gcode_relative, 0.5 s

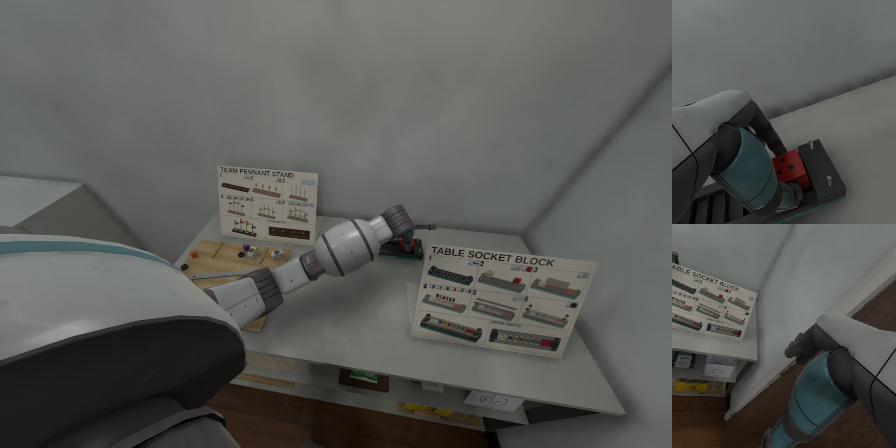R 151 -499 588, 0 0 -100, 100 0 0, 119, tips 21 -14 152, 30 130 154, 6 130 154. L 767 146 65, 14 -25 -96, -89 -46 -1, 24, tips 22 -26 153, 22 -86 155, 9 -56 79. Base. Head 34 44. Camera 123 46 731, 59 40 -70, 56 -83 0

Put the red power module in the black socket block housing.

T2 G91 G1 X-0.2 Y-0.3 Z-13.6 A0.0 B0.0 C0.0 S9.1
